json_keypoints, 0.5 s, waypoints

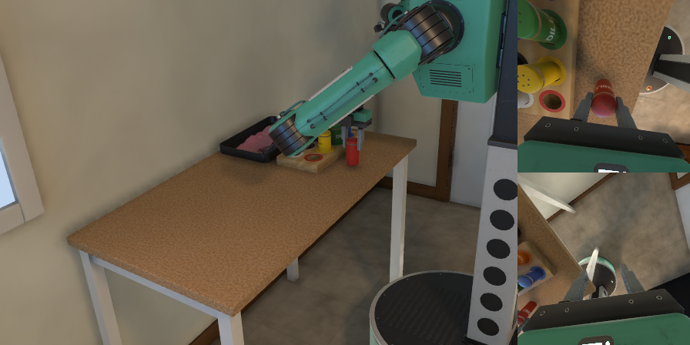R 428 -390 203, 1 0 -100, -34 -94 0, 61. L 357 62 79, 1 1 -100, -100 0 -1, 42. Base. Camera -401 1534 779, 56 -71 -43, -81 -59 -8
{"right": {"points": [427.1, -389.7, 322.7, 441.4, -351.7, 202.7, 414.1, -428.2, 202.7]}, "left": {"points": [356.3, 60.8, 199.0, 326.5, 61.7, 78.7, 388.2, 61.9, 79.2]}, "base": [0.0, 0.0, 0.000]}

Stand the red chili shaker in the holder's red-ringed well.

{"right": {"points": [427.2, -389.9, 322.5, 441.5, -351.8, 202.6, 414.2, -428.4, 202.5]}, "left": {"points": [366.3, 66.0, 236.6, 339.0, 66.9, 116.3, 395.9, 67.1, 116.8]}}
